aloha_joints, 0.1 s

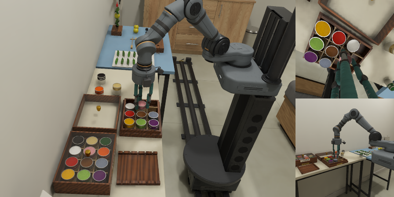R joints -20 -11 39 98 -13 51 -58, 546 251 71, -1 0 -100, 96 -27 -1, 43. Torso joints 733. Base. Camera 560 1183 802, -4 -80 -60, -100 -1 7
[-0.341, -0.188, 0.678, 1.705, -0.232, 0.890, -1.006, 0.34, 0.733, 0.000, 0.000, 0.000]

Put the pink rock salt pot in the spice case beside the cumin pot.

[-0.340, -0.191, 0.711, 1.724, -0.213, 0.825, -0.987, 0.31, 0.733, 0.000, 0.000, 0.000]
